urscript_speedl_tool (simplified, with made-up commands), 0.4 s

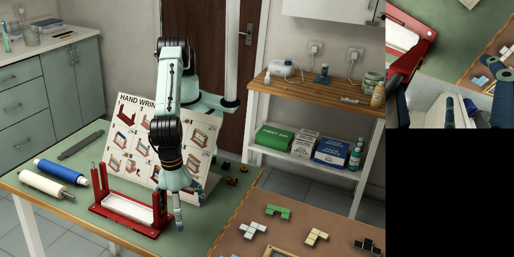R -25 714 780, 14 99 -8, 87 -16 -47, 128, tips 0 -72 147, 62 36 147, -62 36 147. Base. Camera 816, 1 50 87, 100 -1 0

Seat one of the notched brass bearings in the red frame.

speedl(in_tool([-0.001, 0.009, 0.046, 0.00, 0.00, 0.00]), a=5)
rq_move(24)
set_thumb([0.000, 0.000, 0.000])
set_index([0.000, 0.000, 0.000])
set_middle([0.000, 0.000, 0.000])
set_base([0.000, 0.000, 0.000])
